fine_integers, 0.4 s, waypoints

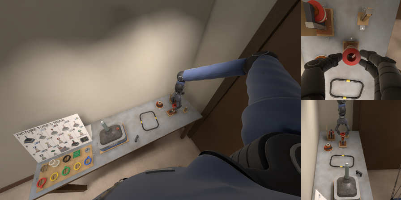R 710 -460 129, -2 -1 -100, -99 -15 2, 46, tips 0 -35 176, 15 34 178, -15 34 178. Base. Camera 133 -29 971, 64 -17 -75, -27 -96 0
71003,-45956,12853,23644,-20371,-143,4605,0,-3459,17628,1517,3376,17790,-1517,3416,17824,0,0,0

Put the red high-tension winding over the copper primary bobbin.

71156,-45978,12314,23819,-20249,-82,3153,0,-2334,17386,1517,2548,17636,-1517,2491,17661,2,6,2
